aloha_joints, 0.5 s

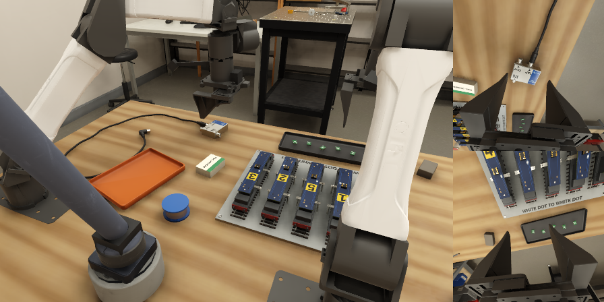R joints 0 27 72 83 88 1, 398 -294 118, -4 4 -100, 2 100 4, 75. L joints 34 46 53 79 90 -60, 454 85 68, 3 -2 -100, 100 -6 4, 75. Camera -186 -238 393, 77 33 -54, 39 -92 -1
[0.585, 0.794, 0.926, 1.382, 1.574, -1.043, 1.00, -0.005, 0.469, 1.264, 1.445, 1.529, 0.013, 1.00]

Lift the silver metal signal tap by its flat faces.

[0.633, 0.840, 0.874, 1.396, 1.573, -1.122, 1.00, -0.005, 0.469, 1.264, 1.445, 1.529, 0.013, 1.00]
